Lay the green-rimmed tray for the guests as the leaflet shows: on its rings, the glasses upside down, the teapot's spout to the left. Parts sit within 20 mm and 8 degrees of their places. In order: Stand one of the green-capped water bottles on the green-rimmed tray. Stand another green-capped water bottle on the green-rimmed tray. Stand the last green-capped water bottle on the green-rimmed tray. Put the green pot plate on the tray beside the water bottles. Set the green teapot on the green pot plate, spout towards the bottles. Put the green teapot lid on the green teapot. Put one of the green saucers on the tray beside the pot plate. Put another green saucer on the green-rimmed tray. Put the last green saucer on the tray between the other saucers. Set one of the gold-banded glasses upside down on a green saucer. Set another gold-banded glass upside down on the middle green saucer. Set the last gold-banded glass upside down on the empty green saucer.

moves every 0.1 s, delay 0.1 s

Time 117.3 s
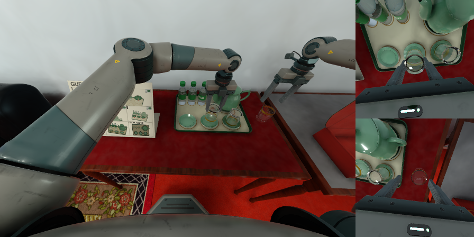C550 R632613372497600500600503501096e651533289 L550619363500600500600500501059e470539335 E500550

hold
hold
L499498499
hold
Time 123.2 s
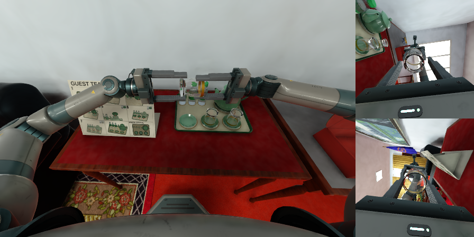C550 R518566342400501498501600500070e652557292 L510566342600500502500400500090e370586302 E500550

hold
R499499499
hold
L500499499
hold
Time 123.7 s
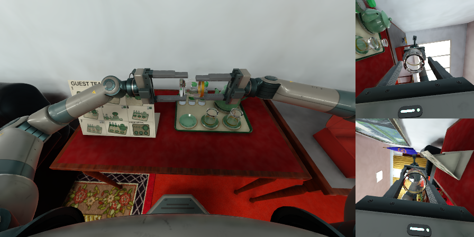C550 R517566342400500499500600500070e652557291 L510566342600500502500400500090e370586303 E500550

R500499499 L501500499
hold
L501500499
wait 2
R500499498
hold
L500499499500500500460
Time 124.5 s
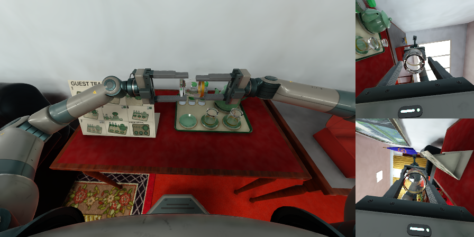C550 R518566342400500499500600500070e652557291 L511566342600500502500400500090e370587303 E500550

L500499499500500500460
L500499499500500500460
L499498498500500500490
R499500499500499500526 L499498498500500499490
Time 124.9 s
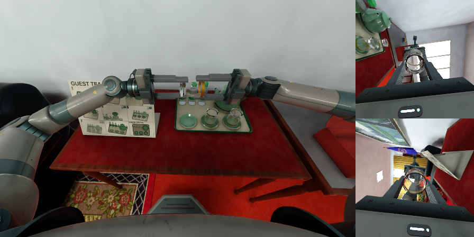C550 R518566342400500499500600500070e652558291 L511566342600501502501400501059e370586303 E500550

L499498498500500499490
L500499499
R500499499
R507499499 L500499499
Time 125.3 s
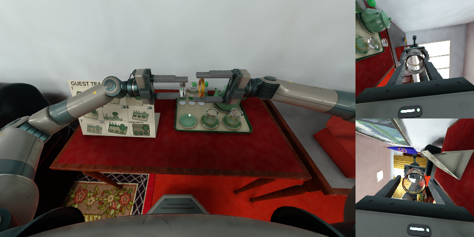C550 R518566342400500498500600500096e652558292 L511566342600500502500400501059e370587303 E500550

R519499499
R536500500
R551502502
R558510507 L503503502500500505500
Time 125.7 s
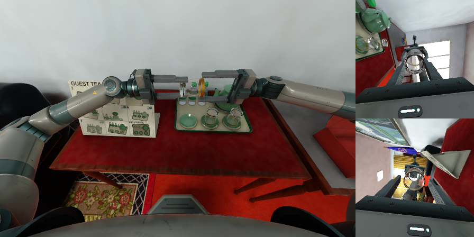C550 R527567342400500498500600500096e656557286 L511566342600500502500400501059e370587303 E500550

R559521514e510502480 L507512508500500513500
R553534519 L510521515500500522500
R545544522 L512528520500500529500
R533547518 L512532521500500532500
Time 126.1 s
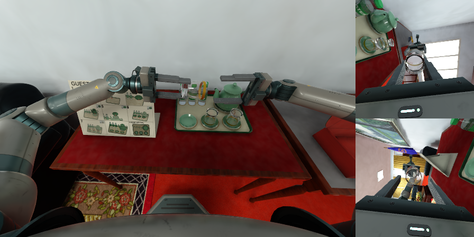C550 R543574347400500498500600500096e659558280 L513571345599515501515401501059e371579307 E500550

R521544512 L511533522500500534500
R511534506 L509534521501500534500
L507535521501500534500
L505536519501500534500
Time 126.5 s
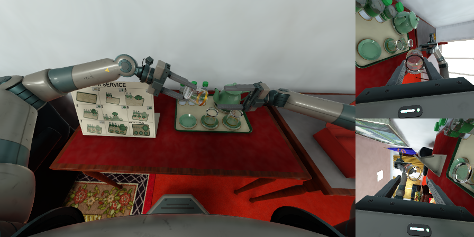C550 R550588352400499498499600500096e657563281 L517582352587550500550413501059e378557318 E500550

R499502499500501499500 L504536519500499533500
L503536517501499533500
L502536516501499533500
L501536514501500534500
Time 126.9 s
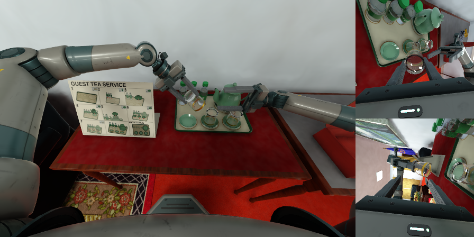C550 R550589352400500499500600500096e657564281 L519596359559581500581441501059e399539330 E500550

L499537512500500534500
L497537510500500534500
L495537507500500533500
L495535505501500530500
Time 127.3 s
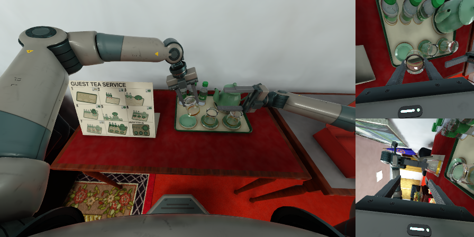C550 R550589352400500499500600500096e657564281 L518607363529596499596471501059e416532335 E500550

L495534503501500525500
L496526502501500517500
L496516500501500510500
hold
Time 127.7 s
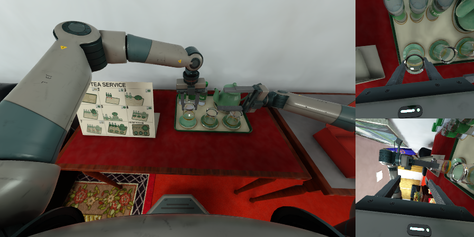C550 R550589352400500499500600500096e657564281 L517618364501600500600499501059e437531337 E500550

hold
hold
L500498499
L500500499
L500511499
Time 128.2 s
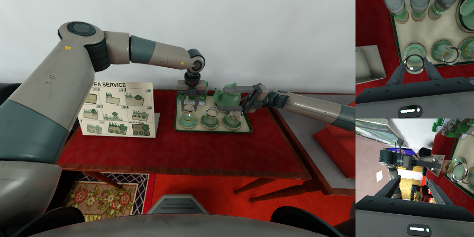C550 R550589352400500499500600500096e657564281 L517619364500600500600500501059e438531338 E500550

L500522499
L499526499
L499521500
L499513499
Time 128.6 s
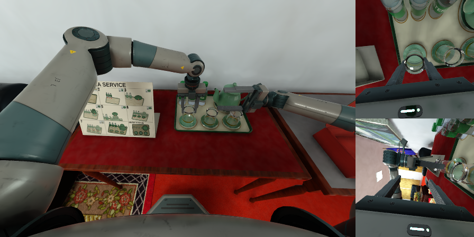C550 R550589352400500499500600500096e657564281 L517626364500600500600500501059e439535338 E500550

L499508499500500499500e503505501
hold
L499501499500500499525
L499499499500500500500
